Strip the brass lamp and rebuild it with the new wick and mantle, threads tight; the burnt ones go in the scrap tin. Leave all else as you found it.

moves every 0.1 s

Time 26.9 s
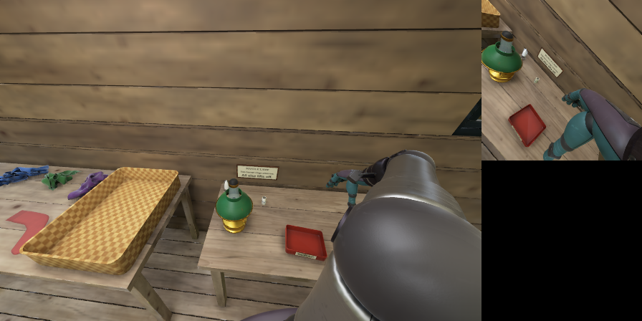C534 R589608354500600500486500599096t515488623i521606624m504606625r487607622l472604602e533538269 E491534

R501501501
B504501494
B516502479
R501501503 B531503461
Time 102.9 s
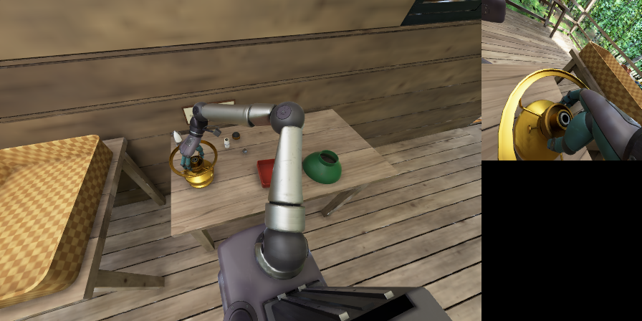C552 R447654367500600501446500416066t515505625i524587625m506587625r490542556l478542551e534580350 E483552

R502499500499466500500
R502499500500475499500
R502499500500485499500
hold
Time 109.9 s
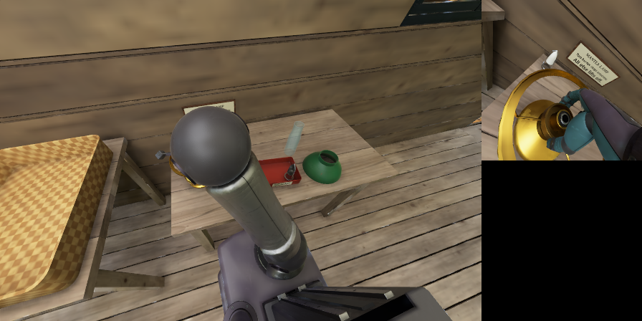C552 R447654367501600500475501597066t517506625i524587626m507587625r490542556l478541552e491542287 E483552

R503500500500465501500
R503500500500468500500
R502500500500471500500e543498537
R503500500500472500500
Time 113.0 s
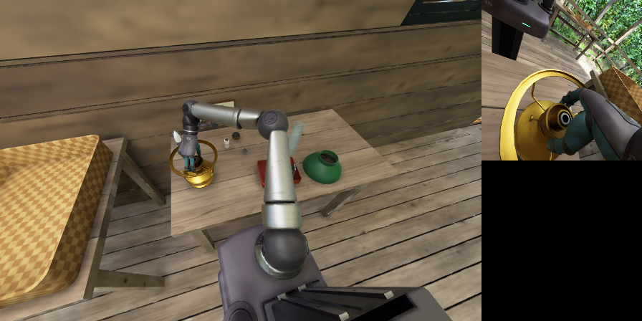C552 R448654367500600500478500402071t515504624i523590626m506590625r490543556l478542551e526589354 E483552

R501498499500507500500t500489499i500509500m500508500r500499502l500499501
R501498499500517500500t500486499i500512500m500516500r500498504l500498504
R501497499500529500500t500491500i500507500m500510500r500497505l501497504e527490495
R501496499500539500500t500498500m500501499r500499506l501499505
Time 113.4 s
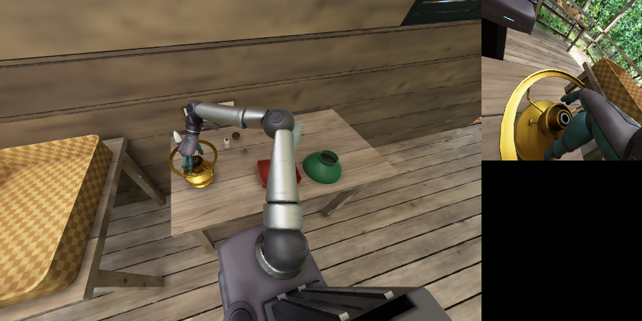C552 R448653367500600500458500409096t515490624i524600626m506604626r490540561l478539555e531587353 E483552

R501496499500549500500t500502501i500498500m500497500
R501496499500556500500r500500504l500501503
R501497499500560501500t500502500l500500502
R501498499500562501500
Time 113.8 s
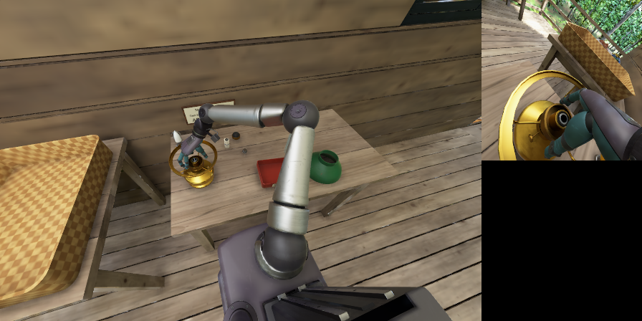C552 R447652367501600500412501453090t515494624i523596627m506601626r490540565l478539559e543576346 E483552

R501499499501562501500r500500501
R501500499501562500500l501500501
R501501499501561500500
R501500499501559500500
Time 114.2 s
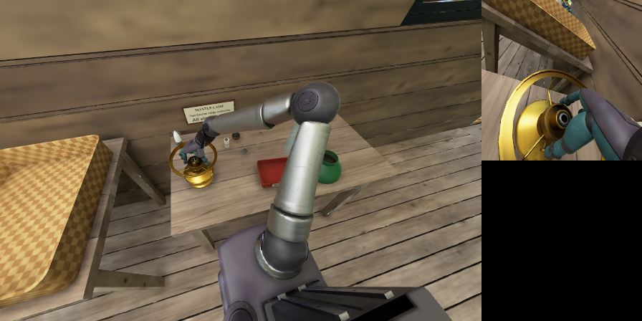C552 R447653367502600499403502522090t515493624i523596627m506601626r490540566l479539560e541556330 E483552

R501498500501550501500e442451439
R501496500501541501500i501508498e446465446
R501497501501535501500i500505498e449476453
R501498500501532501500i500503499
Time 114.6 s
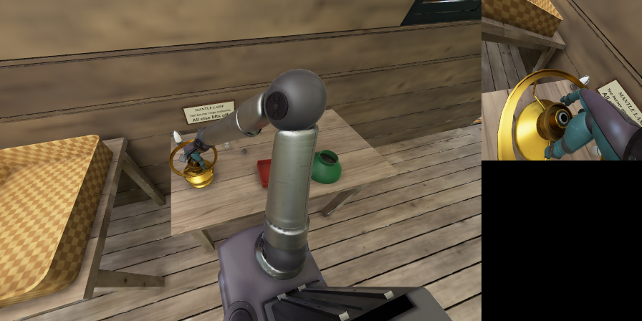C552 R448653367501600499425501566092t515493624i523599626m506601626r490540566l479539560e522542312 E483552

R501498499501530500500e451488456
R501497499501529500500
R501497500501530500500e458498463
R501497500501533500500e461501467
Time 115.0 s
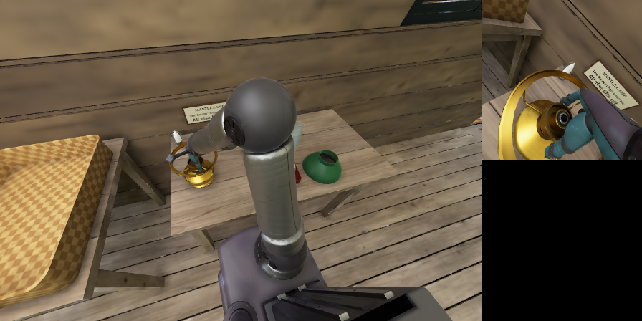C552 R448653367500600499451501587091t515493624i523598627m506601626r490540566l479539560e507539298 E483552

R501498501501536500500
R501498500501542500500
R501498500501549500500
R501498500501554500500
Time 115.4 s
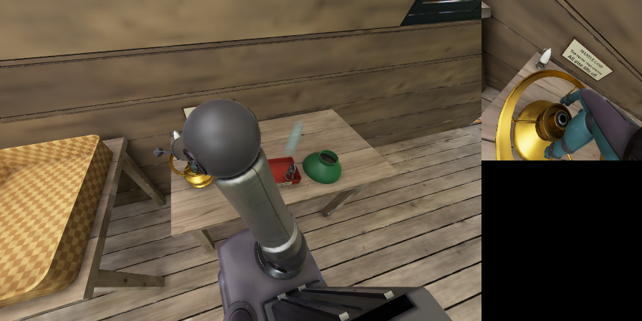C552 R448652367500600499499501600091t515493624i523598627m506601626r490540566l479539560e494541289 E483552

R501499500501558500500
R501499499500560499500e460523503
R500500498500561499500
R500501498500561500500
